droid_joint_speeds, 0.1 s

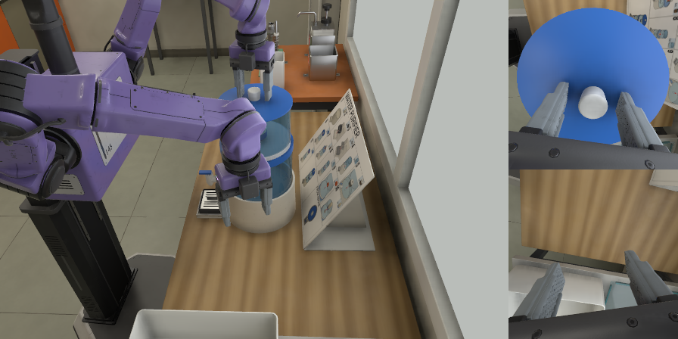R joints 155 26 21 100 -12 -79 112, 501 -245 285, 0 0 -100, 90 44 0, 74. L joints 153 6 41 82 8 -98 -32, 487 54 392, 0 0 -100, 98 -20 0, 60. Torso joints 678. Base. Camera 609 -789 850, -12 76 -63, 99 12 -5

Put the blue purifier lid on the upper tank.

[0.00, 0.00, 0.00, 0.00, 0.00, 0.00, 0.00, 0.21, 0.05, -0.01, 0.02, -0.14, 0.14, -0.22, 0.06, 0.36, 0.000, 0.000, 0.000, 0.00]
